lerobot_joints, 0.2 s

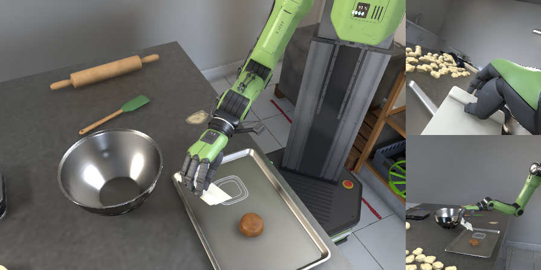R joints 13 16 101 -45 24, 639 -271 906, 56 -2 -83, 80 -24 55, 20, tips 15 27 124, 23 62 126, 4 62 125, -13 60 122. Torso joints 689. Camera 1104 -86 1583, -66 -26 -71, -36 93 0
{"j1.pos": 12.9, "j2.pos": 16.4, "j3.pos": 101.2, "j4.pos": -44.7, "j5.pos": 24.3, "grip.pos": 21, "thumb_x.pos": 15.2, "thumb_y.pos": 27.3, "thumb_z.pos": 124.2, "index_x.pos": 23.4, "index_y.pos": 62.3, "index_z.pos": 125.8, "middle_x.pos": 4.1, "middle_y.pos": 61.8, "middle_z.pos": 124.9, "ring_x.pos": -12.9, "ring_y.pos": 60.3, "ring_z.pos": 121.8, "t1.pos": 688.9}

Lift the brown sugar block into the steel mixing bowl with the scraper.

{"j1.pos": 20.7, "j2.pos": 11.0, "j3.pos": 89.7, "j4.pos": -40.7, "j5.pos": 13.3, "grip.pos": 5, "thumb_x.pos": 17.4, "thumb_y.pos": 67.2, "thumb_z.pos": 105.6, "index_x.pos": 20.2, "index_y.pos": 39.3, "index_z.pos": 116.2, "middle_x.pos": 4.3, "middle_y.pos": 52.4, "middle_z.pos": 120.9, "ring_x.pos": -12.0, "ring_y.pos": 51.8, "ring_z.pos": 118.2, "t1.pos": 688.9}
